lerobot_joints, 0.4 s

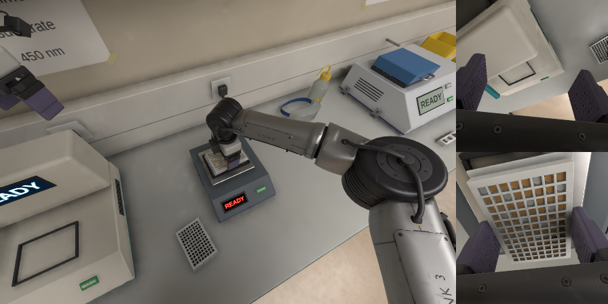R joints 94 -1 -102 75 -83 80 -59, 523 107 126, 0 0 -100, -72 -70 0, 81. L joints 0 117 16 108 120 -96 23, 378 463 380, 0 0 -100, 0 -100 0, 94. Torso joints 353. Base. Camera 228 19 609, 53 15 -84, 27 -96 0
{"right_j1.pos": 94.4, "right_j2.pos": -1.3, "right_j3.pos": -101.8, "right_j4.pos": 75.4, "right_j5.pos": -82.7, "right_j6.pos": 79.8, "right_j7.pos": -58.5, "right_grip.pos": 86, "left_j1.pos": -0.3, "left_j2.pos": 116.5, "left_j3.pos": 16.3, "left_j4.pos": 107.8, "left_j5.pos": 120.2, "left_j6.pos": -95.6, "left_j7.pos": 23.4, "left_grip.pos": 100, "t1.pos": 352.8, "forward.pos": 0.0, "left.pos": 0.0, "turn_left.pos": 0.0}

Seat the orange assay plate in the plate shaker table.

{"right_j1.pos": 93.2, "right_j2.pos": -2.2, "right_j3.pos": -102.5, "right_j4.pos": 73.2, "right_j5.pos": -83.4, "right_j6.pos": 79.0, "right_j7.pos": -57.0, "right_grip.pos": 75, "left_j1.pos": -0.3, "left_j2.pos": 116.5, "left_j3.pos": 16.3, "left_j4.pos": 107.8, "left_j5.pos": 120.2, "left_j6.pos": -95.6, "left_j7.pos": 23.4, "left_grip.pos": 100, "t1.pos": 352.8, "forward.pos": -0.1, "left.pos": 0.1, "turn_left.pos": 0.0}
